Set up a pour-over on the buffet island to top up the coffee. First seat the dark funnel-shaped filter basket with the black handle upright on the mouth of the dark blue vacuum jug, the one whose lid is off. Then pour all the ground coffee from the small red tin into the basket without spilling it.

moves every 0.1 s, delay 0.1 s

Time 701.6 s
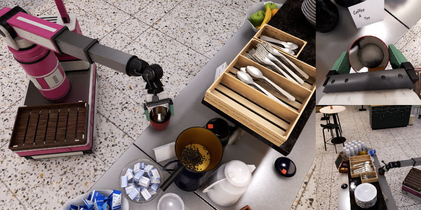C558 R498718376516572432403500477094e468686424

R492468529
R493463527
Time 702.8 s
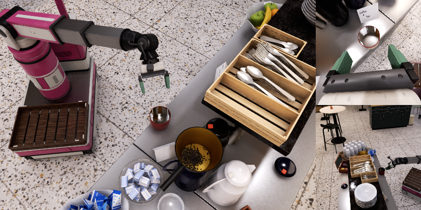C558 R494696393516572432403500477094e464667437

hold
hold
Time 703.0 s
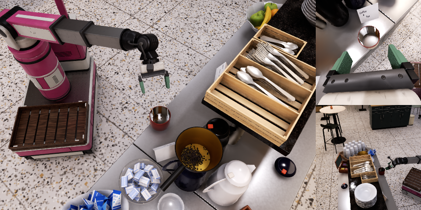C558 R494696393516572432403500477094e464667438

hold
hold
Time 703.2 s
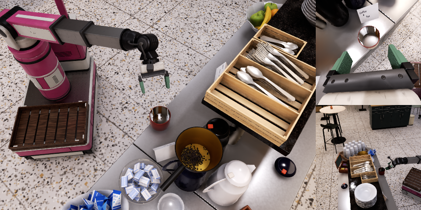C558 R494696393516572432403500477094e464667438

done
